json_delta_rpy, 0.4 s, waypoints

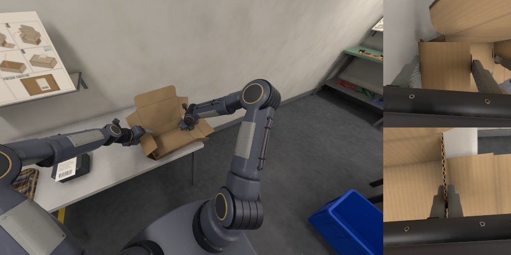R 565 -256 30, 41 1 -91, 5 -100 1, 3. L 563 -7 87, 37 -52 -77, -6 -84 54, 77. Base. Camera 43 -35 664, 60 -30 -74, -45 -90 0

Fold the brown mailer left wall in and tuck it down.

{"right": {"position": {"x": -0.8, "y": 3.3, "z": -2.6}, "rotation": {"roll": 0.4, "pitch": 0.5, "yaw": 1.0}, "grip": 0.03}, "left": {"position": {"x": -0.1, "y": -12.3, "z": -8.7}, "rotation": {"roll": 15.8, "pitch": -0.9, "yaw": 3.6}, "grip": 0.61}}
